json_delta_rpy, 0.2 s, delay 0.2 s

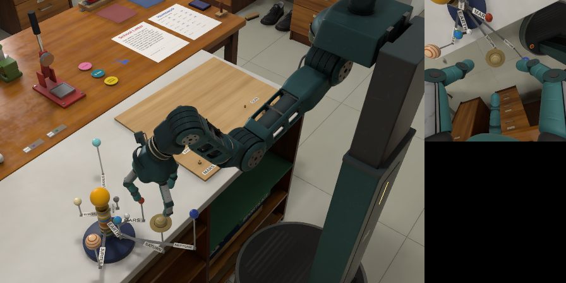R 199 545 294, 0 -1 -100, -79 -61 0, 80, tips 0 -49 153, 42 24 152, -42 24 152. Base. Camera -352 1035 1167, 45 -57 -69, -77 -64 2

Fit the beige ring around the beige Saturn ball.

{"done": true}
